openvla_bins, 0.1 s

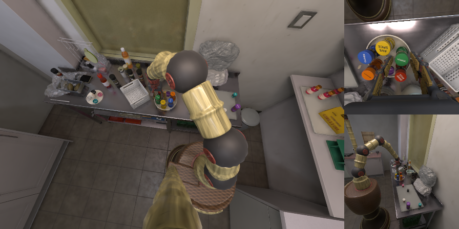R -116 -143 929, 0 36 93, -99 -15 5, 55. Base. Camera 927, 0 -36 -93

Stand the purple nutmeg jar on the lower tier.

127 123 116 128 128 128 107 128 128 128
